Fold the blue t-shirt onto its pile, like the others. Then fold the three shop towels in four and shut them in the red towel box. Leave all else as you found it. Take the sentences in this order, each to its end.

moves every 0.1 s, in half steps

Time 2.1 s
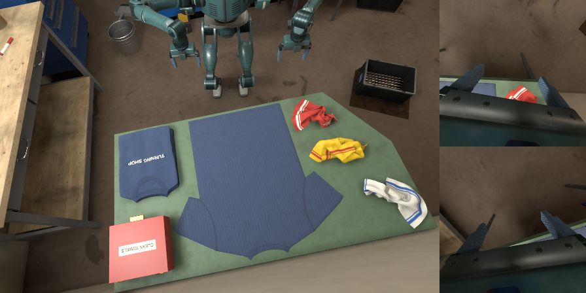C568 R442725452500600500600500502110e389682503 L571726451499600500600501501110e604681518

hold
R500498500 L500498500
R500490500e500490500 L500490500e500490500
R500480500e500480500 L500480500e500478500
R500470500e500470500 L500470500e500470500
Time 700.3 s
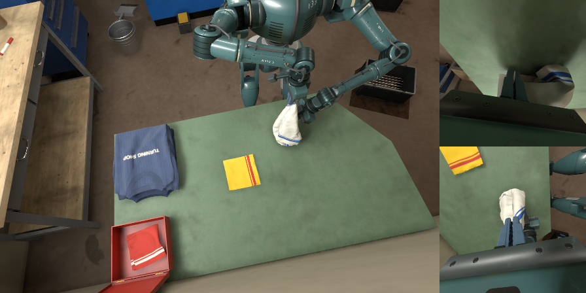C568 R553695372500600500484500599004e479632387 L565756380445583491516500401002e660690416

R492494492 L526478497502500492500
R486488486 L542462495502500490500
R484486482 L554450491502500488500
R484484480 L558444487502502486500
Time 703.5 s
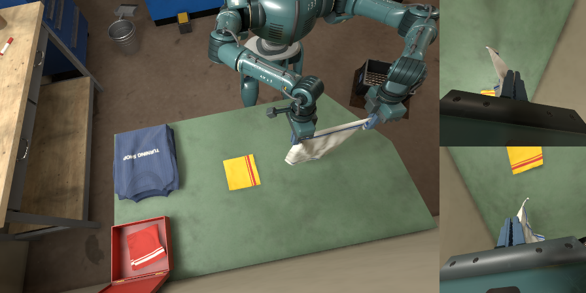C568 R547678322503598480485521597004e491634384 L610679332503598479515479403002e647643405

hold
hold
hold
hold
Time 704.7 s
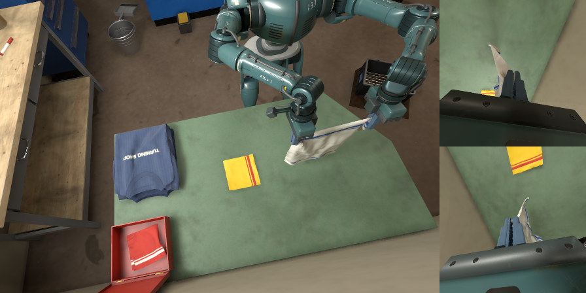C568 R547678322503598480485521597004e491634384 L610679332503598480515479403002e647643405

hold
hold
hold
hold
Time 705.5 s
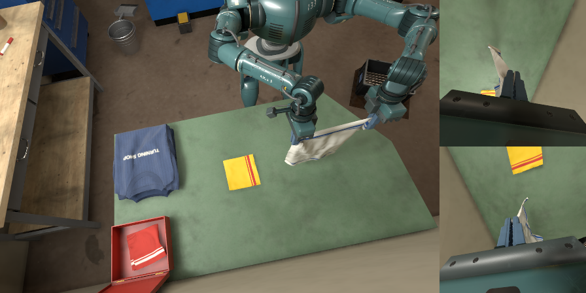C568 R547678322503598480485521597004e491634384 L610679332503598480515479403002e647643405

hold
hold
hold
hold
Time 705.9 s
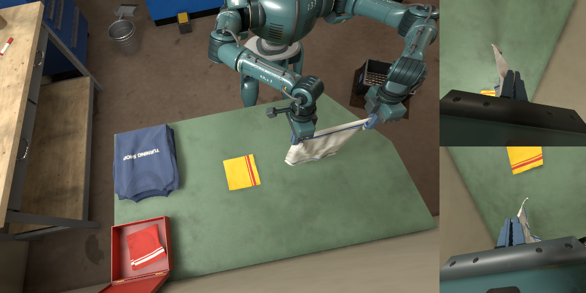C568 R547678322503598480485521597004e491634384 L610679332503598480515479403002e647643405

hold
hold
hold
hold
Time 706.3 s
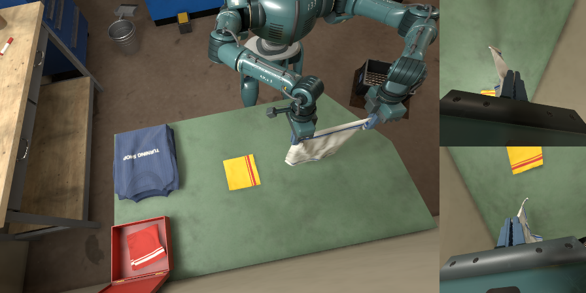C568 R547678322503598480485521597004e491634384 L610679332503598480515479403002e647643405

hold
hold
hold
hold
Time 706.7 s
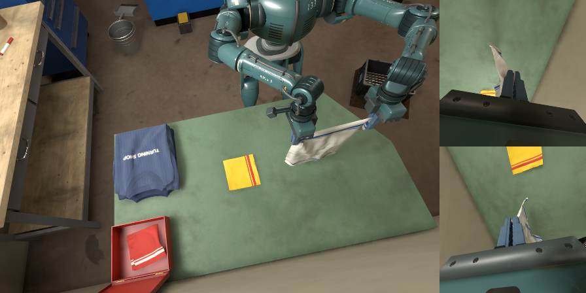C568 R547678322503598480485521597004e491634384 L610679332503598480515479403002e647643405

hold
hold
hold
R500500502 L502500502
R496500514 L500500516502500500500e510492508
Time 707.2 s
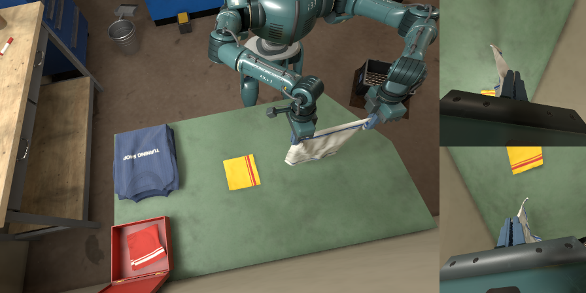C568 R547678322503598480485521597004e491634384 L610679332503598480515479403002e647643405

R493498530502500500500 L497500532
R491498552504500500500 L493498552504500500500
R490500568506500502500 L492500570506500502500
R488500574508500502500e458484517 L492500574506500502500
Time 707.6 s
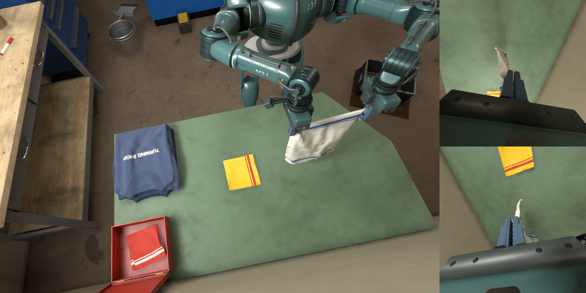C568 R545678332502598482485518597003e484632386 L608679342503598482515482403002e653642409

R488498574508500500500e460482519 L492500574508500502500
R488498570508500500495 L492500572508500502500
R488500568508500502500 L492500570508500502500
R490500568508500502500 L491500566508500500500e522494522
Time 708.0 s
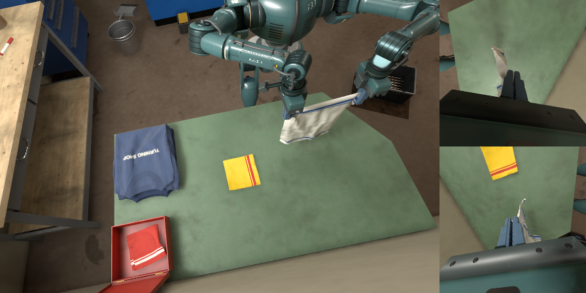C568 R543678346502599487485514598003e475630390 L607679356502599487515487402002e660642413

R489500566508500502500 L493500566508500500500e520492522
R489500562508500502500 L493500564508500502500
R489500560 L493500560508500502500
R489500556506500502500e478492514 L493500556506500502500
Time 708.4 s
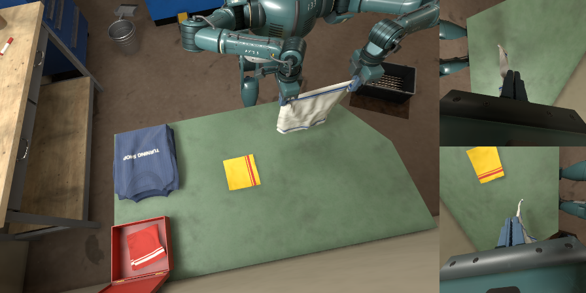C568 R541678360501600491485509598002e470629393 L605679370501600492515492401002e664641417

R489502556508500502500e480492512 L493500556506500502500
R489502554508500502500e482496510 L493502554506500502500
R491504552508500502500e482498510 L493504552506500500500
R491506550508500500500e484498510 L495506552508500500500
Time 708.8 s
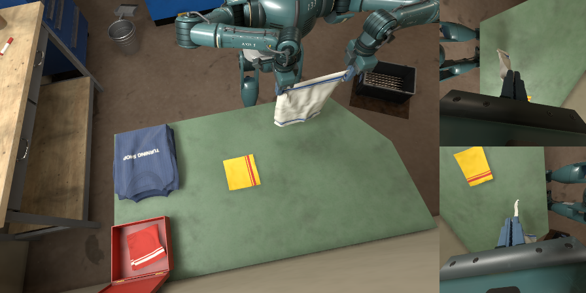C568 R539679372500600496485504599002e466627395 L603680382501600496515496401002e666641420

R491506550506498500500 L495506550508500502500
R491508548506500502500 L495506548506500502500
R491508546506500502500 L495508546506500502500
R491508544506500502500 L495508544506500502500
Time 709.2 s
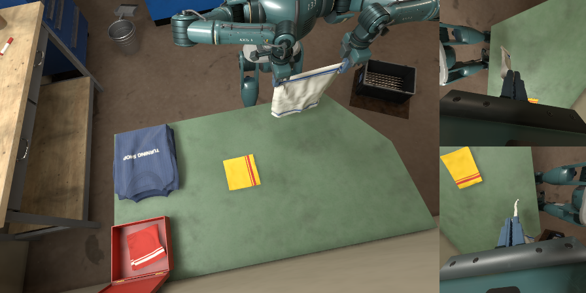C568 R537680384500600501485499599002e463628397 L601681394500600501515501401002e669641422

R491510540508500502500 L495508540506500502500
R493508530 L497506532506500502500
R494506520504500502500 L498506520
R496504512 L500502510
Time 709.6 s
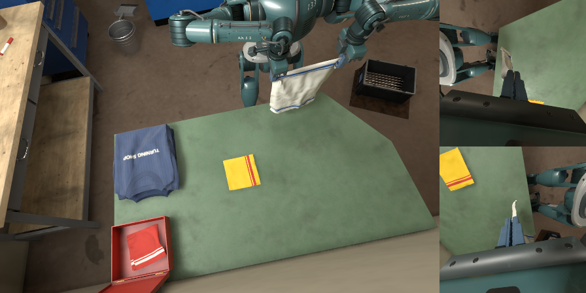C568 R536682390500600504485496599002e461628398 L600683400499600504515504401002e670642423

L502500504502500500500
hold
R498500500
hold
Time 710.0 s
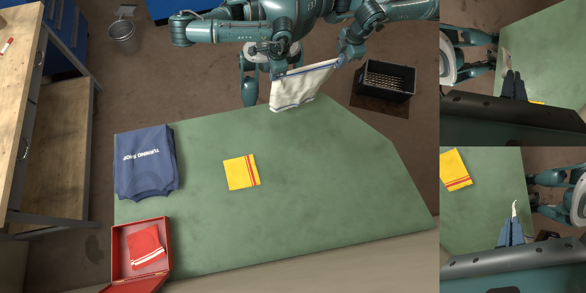C568 R535682391500600505485495599002e461628398 L601683401500600505515505401002e670642423

hold
hold
hold
hold
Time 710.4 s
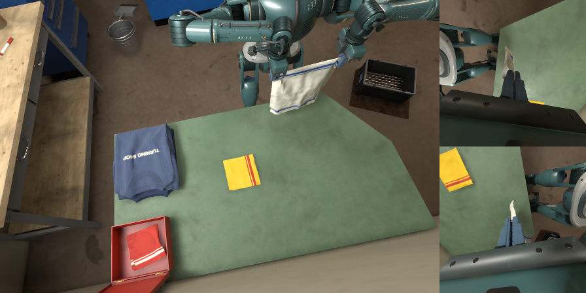C568 R536682391500600505485495599002e461628398 L601683401500600505515505401002e670642423

R498510500 L500508500
R498518498502500502500e502502498 L500516500502500502500
R500530494504500502500e504506494 L502528496504500502500
R500538490504498502500 L504538490504500502500
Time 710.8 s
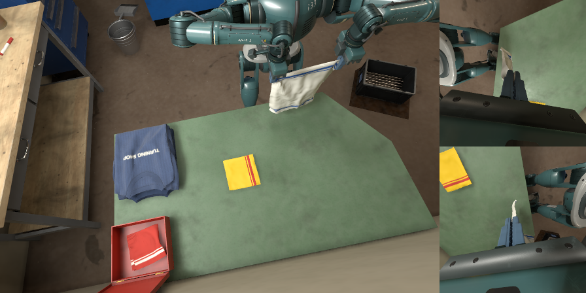C568 R535684391499600505485495599002e462629397 L600685401499600506515506401002e670644423

R500544486504498502500 L504542486504500502500e500516496
R502544482504500502500 L504542482504500500500
R501546476 L505542476
R503546466502500500500 L505544466502500502500
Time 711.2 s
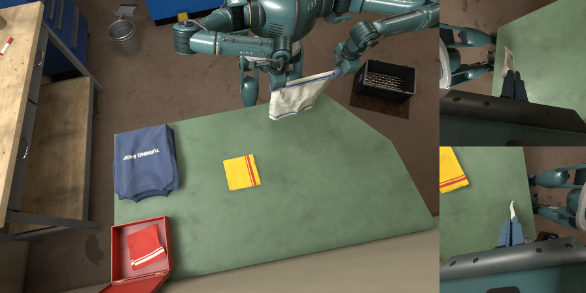C568 R536695387499600509485491598002e463634394 L601696397499600509515509402002e670648421

R505548458 L507544458
R505548454502500502500 L507544454502500502500
R505548454e520520482 L507546454
R505550454e518518484 L509548454
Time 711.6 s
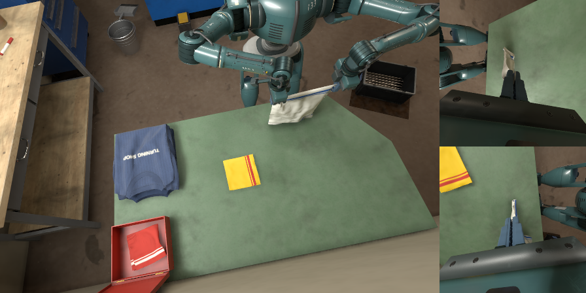C568 R538705377499599510485490598002e466639389 L602706387498599510515510402002e668654418

R505552454 L509548454500500500500
R505554454 L509550454
R505554452 L509550452
R505554452 L509552450
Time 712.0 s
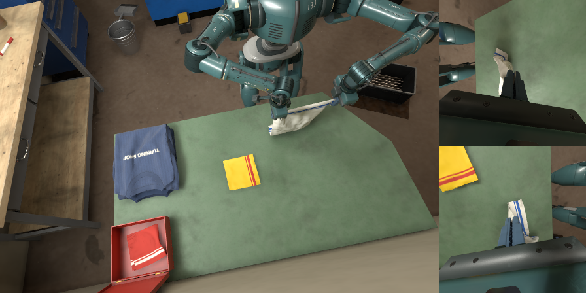C568 R539716367499599510485490598002e471645385 L604717377499599510515511402002e666659415

R505554452 L509552450e482516482
R505554450e530528483 L507552450
R505552450e534526483 L509550450
R505552452 L509550450
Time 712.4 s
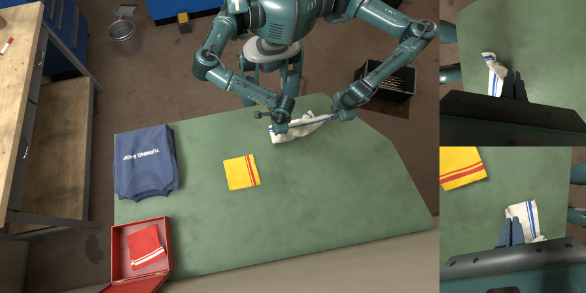C568 R541725358499599510485490598002e477651382 L605726368499599511515511402002e661663411

R505554452 L509552450
R505554450498500502500 L509552448498500500500
R505556450496500502500 L509554448496500500500
R505556450 L509554448
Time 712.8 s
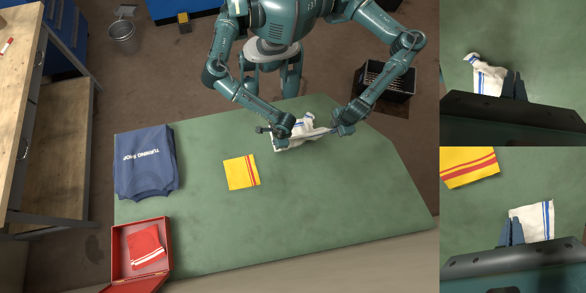C568 R543738346499600509485491598002e484659379 L607739356499600510515510402002e655669406

R505554450 L509552448
R505554450496500500500 L511550450496500500500
R505550452e546534495 L509548450
R505546452 L509546452
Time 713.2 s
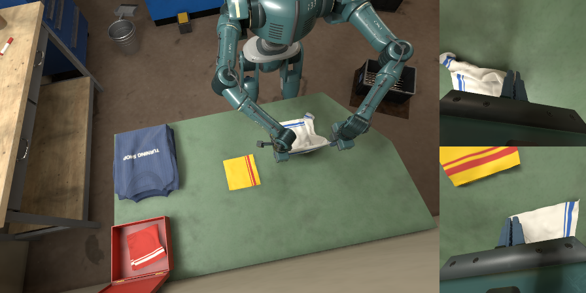C568 R544748336499600508485492599002e493668378 L609749346499600508515508401002e647676402

R505544452496500500500 L509542452496498500500
R503542456 L509538454
R503538458496500500500 L509534456496500500500
R503534462494500502500 L509532458494500500500
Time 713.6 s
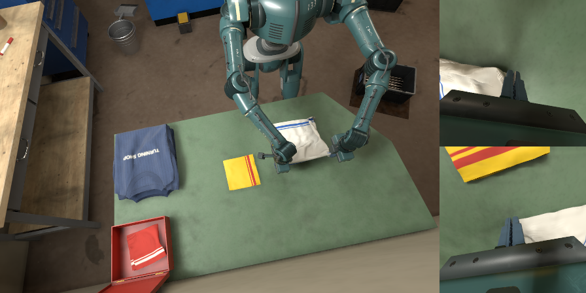C568 R546757326500600506485494599002e504677379 L610758336499600506515507401002e636682399

R501526470 L507524468
R500518480 L506516478
R498510490498500500500 L504508488498500500500
hold
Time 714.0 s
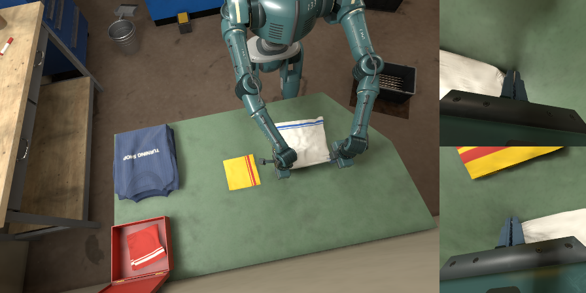C568 R547761320500600504485496599002e512683381 L611762330499600504515504401002e627685398

hold
hold
hold
R498500498500500500510 L504500500500500500510
R498500498500500500505 L504500500498500498505
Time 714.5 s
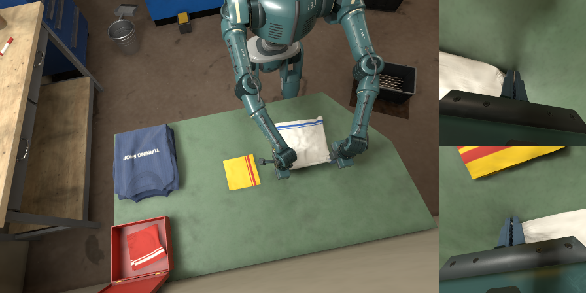C568 R546761320500600503485497599007e512682381 L611762330499600504515504401003e628684398

R500502500498500500507 L502502498498500500512
R504502498496500500500 L500502496496500500500
R502500494494500498512 L498500494494500500521
R504500492494500498500 L500500492494500498500
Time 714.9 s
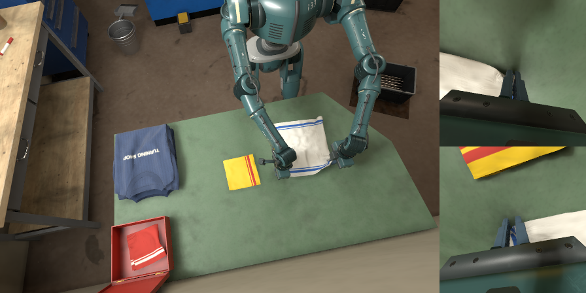C568 R547762319500600500485500599013e510682380 L611763329500600500515500401004e629684398

R502500490494500500521 L502500490494500498531
R504500490494500500500 L500500490494500500500
R502500488494500498506 L502500488492500500517
R504500482490500498500 L504500482490500498500
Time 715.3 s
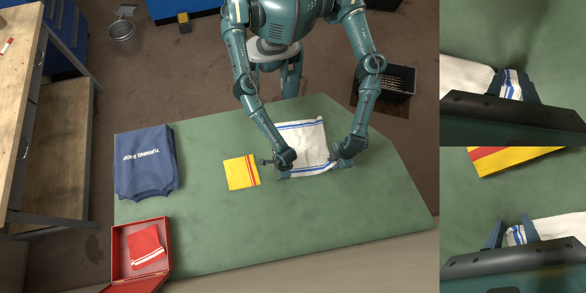C568 R547762317501600496485504599037e510682380 L612763327500600495515495401038e630684398

R503500476488500498500 L503500476490500498500
R503500474488500498500 L503500474488500498500
R503496474488500498504 L503496474488500498503
R504478484492500498500 L504478484492500498500
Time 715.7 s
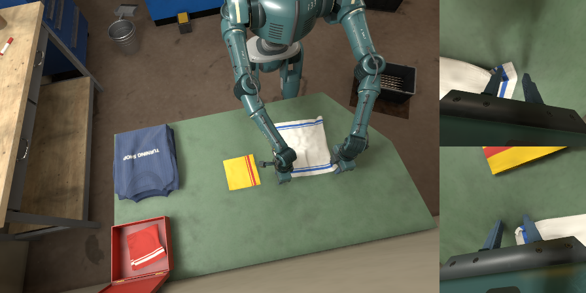C568 R548761311502599487485514598041e511682381 L613762322502599487515487402041e629685398

R502458492496500500500 L502460494494500498500e526470497
R498446498 L502448500498500500500e528462497
R498446504502500500500 L502444504502500500500
R496452510504500500500e476460493 L500452512506500500500
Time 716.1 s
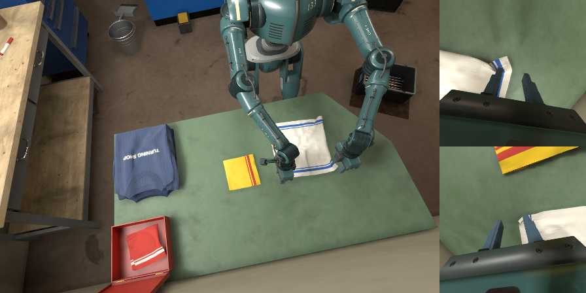C568 R548752311502599485485515598041e506675378 L613753321502599485515485402041e634677398

R496462520506500500500e474462495 L498462522506500502500
R495466530508500500500e470464495 L497468534506500502500
R493470540508500500500 L495470544508500502500
R491472552506500502500 L493474556508500502500
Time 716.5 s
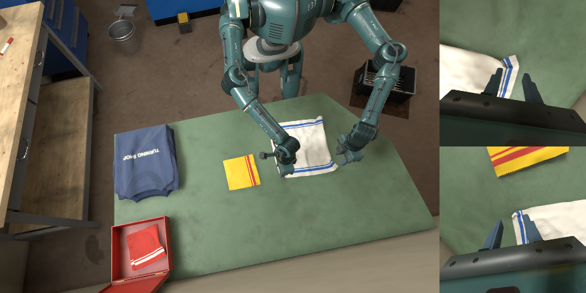C568 R546743317502599490485510598041e499667377 L612744328501599490515490402041e642672400

R489474562508500502500 L491476564508500500500
R490478572508498500500 L492480574508500500500
R488482580508498500500 L490484582508500502500
R486486590508500502500e450466511 L488488590508500502500e547482529
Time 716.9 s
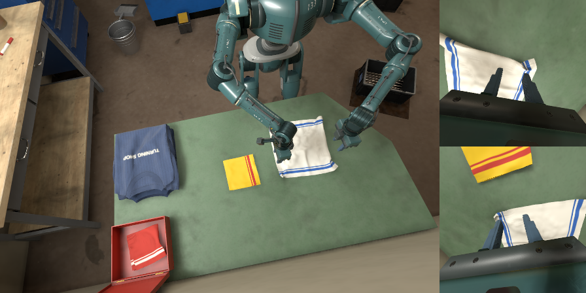C568 R543739333501600495484505599041e486660379 L610739344501600495515495401041e653669405

R486490592506500502500e454464513 L488492594508500502500
R488494578506500500500 L490494578506500502500
R491498554506500500500 L491498556
R497500528 L495502528504500500500
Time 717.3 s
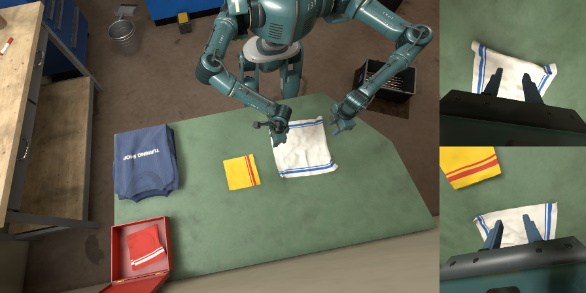C568 R541737349500600499485501599041e478654381 L608738359500600499515499401041e661666411

hold
R500500500 L500502500
hold
R500504500
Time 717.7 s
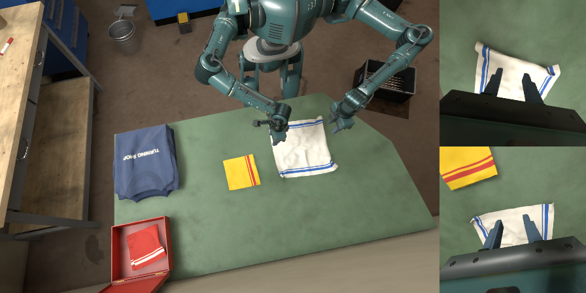C568 R541737351500600500485500599041e478654381 L607738362500600500515500401041e661667411

R504514498 L502502498
R510526496500502500500 L502504496500502500500
R516540494500504500500 L504506492
R518552492500504500500 L506508490500502500500
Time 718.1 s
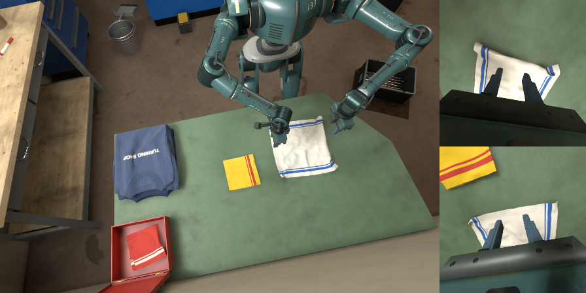C568 R542741351500600500486500599041e481658380 L608739361500600500515500401041e661667411

R518554492500504500500 L506510490500502500500
R516550494500504500500e530522493 L504510492500502500500
R512542496500504500500e524520493 L504510492500504500500
R506536496498504500500 L504510492
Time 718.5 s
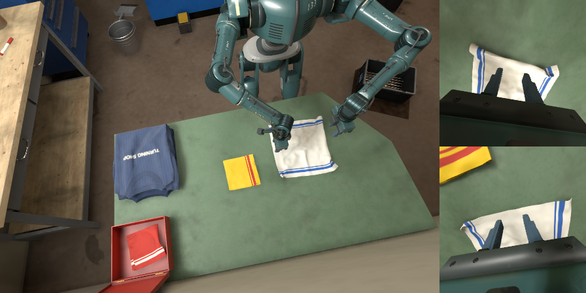C568 R546753349500600500489500599041e487664378 L609741359500600500512500401041e660668410

R504532498 L502510492500502500500
R500528500500502500500 L500508492500502500500
R500526500 L500508494500502500500
R500524500 L500510494498504500500
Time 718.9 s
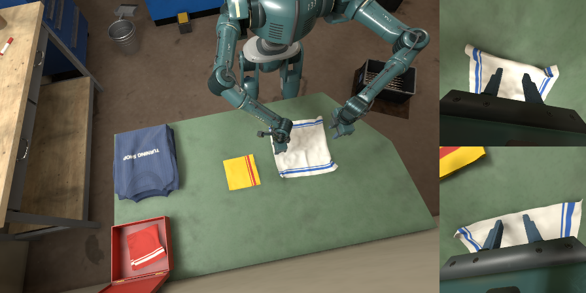C568 R546760349500600500491500600041e488668378 L609743357500600500511500401041e659669409

R500518500 L498512494
R500514500 L498510496500502500500
R500510500 L498506496
R500506500 L498504498500502500500
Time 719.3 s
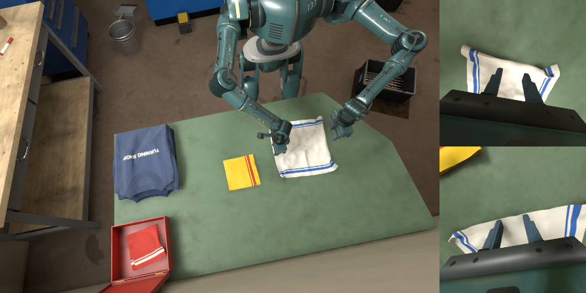C568 R546763349500600500491500600041e489670378 L609745356500600500509500400041e658670409

hold
L500502500
hold
hold
R500504500
R500506500
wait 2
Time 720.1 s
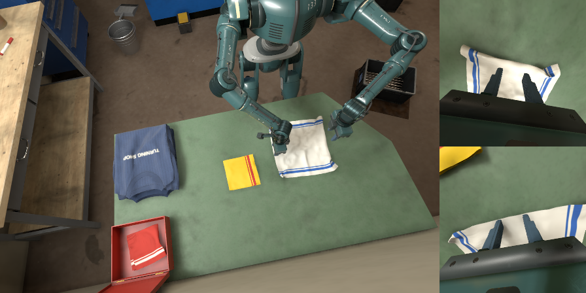C568 R546763348500600500491500600041e489671378 L609745356500600500508500400041e658671409

R500506502500500500490
R500506502500500500490
R500506500500500500496
R498506500500500500503
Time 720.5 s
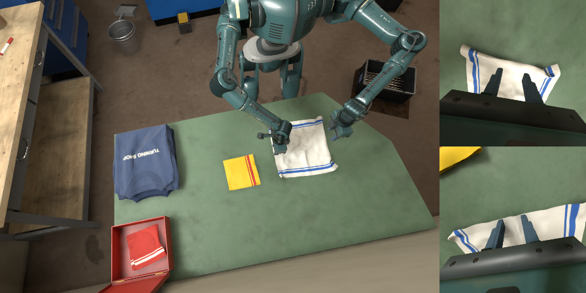C568 R547763348500600500491500600034e489671378 L609746356500600500508500400041e658671409

R498506500500500500490
R498506502500500500490
hold
R498506500500500500503
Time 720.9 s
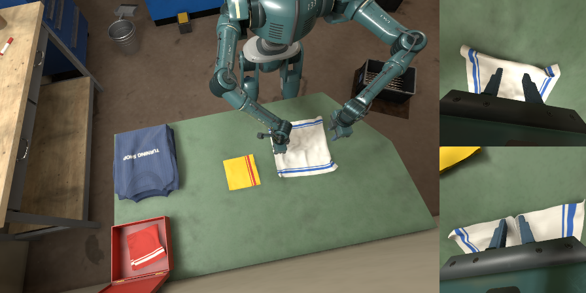C568 R547763349500600500491500600027e489671378 L609745356500600500508500400041e658671409

R498506500500500500495
hold
hold
hold
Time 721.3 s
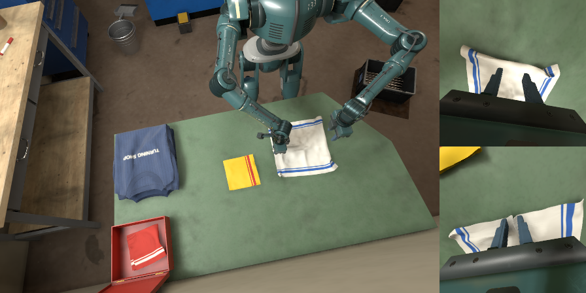C568 R547763349500600500491500600020e489671378 L609745356500600500508500400041e658671409

R498506500500500500490
R498506500500500500490
hold
R498506500500500500503
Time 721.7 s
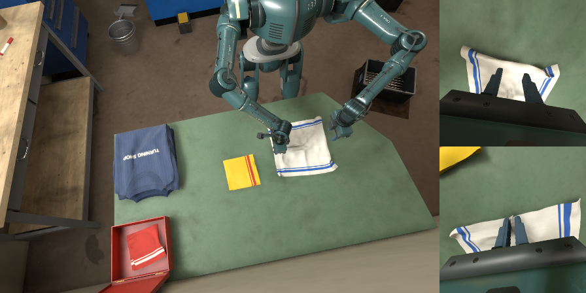C568 R547763349500600500491500600010e489671378 L609745356500600500508500400041e658671409

R498506500500500500495
R498506502500500500494
hold
R498506500500500502495
